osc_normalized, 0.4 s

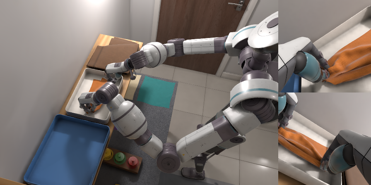R 742 65 381, 18 4 -98, 98 0 18, 0, tips 21 50 153, 26 63 154, 4 61 155. L 801 265 366, 1 0 -100, -100 0 -1, 0, tips 21 -47 154, 30 -68 156, 6 -63 156. Base. Camera 420 898 1522, 10 -57 -82, -97 -23 4

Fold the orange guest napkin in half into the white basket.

[0.000, 0.000, 0.000, 0.000, 0.000, 0.000, 1.00, 0.000, 0.000, 0.000, 0.000, 0.000, 0.000, 0.000, 0.000, 0.000, 0.000, 0.000, 0.000, 0.000, 0.000, 0.000, 1.00, 0.024, -0.207, -0.086, -0.011, 0.118, -0.057, 0.004, 0.066, -0.041, 0.000, 0.000, 0.000]
